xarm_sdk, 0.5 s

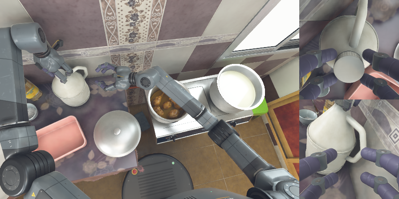R 705 268 996, 39 81 -45, 90 -22 38, 36, tips 22 -27 176, 22 28 176, -22 28 176, -22 -28 176. L 726 448 1037, 0 0 -100, -66 -75 0, 38, tips 22 29 176, 22 -28 175, -22 -28 175, -22 28 176. Camera 283 193 1820, 30 -16 -94, -20 -97 11
right.set_servo_cartesian([705.0, 268.0, 995.9, 139.9, -54.1, 110.4])
right.set_gripper_position(201)
right.move_thumb(22.1, -27.1, 175.6)
right.move_index(22.1, 27.8, 176.1)
right.move_middle(-22.1, 27.8, 176.1)
right.move_ring(-22.1, -27.8, 176.1)
left.set_servo_cartesian([725.6, 448.4, 1037.3, 179.9, 0.3, -41.0])
left.set_gripper_position(215)
left.move_thumb(22.1, 29.2, 175.8)
left.move_index(22.1, -28.3, 175.4)
left.move_middle(-22.1, -28.2, 175.4)
left.move_ring(-22.1, 27.9, 175.5)

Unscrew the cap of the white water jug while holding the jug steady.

right.set_servo_cartesian([704.9, 268.0, 996.0, 139.8, -54.2, 110.4])
right.move_thumb(22.1, -27.4, 175.6)
right.move_index(22.1, 27.2, 175.5)
right.move_middle(-22.1, 27.3, 175.5)
right.move_ring(-22.1, -27.2, 175.5)
left.set_servo_cartesian([725.4, 448.3, 1035.2, 179.9, 0.2, -41.8])
left.set_gripper_position(160)
left.move_thumb(22.1, 21.7, 176.0)
left.move_index(22.1, -21.6, 175.9)
left.move_middle(-22.1, -22.1, 175.6)
left.move_ring(-22.1, 21.0, 176.0)
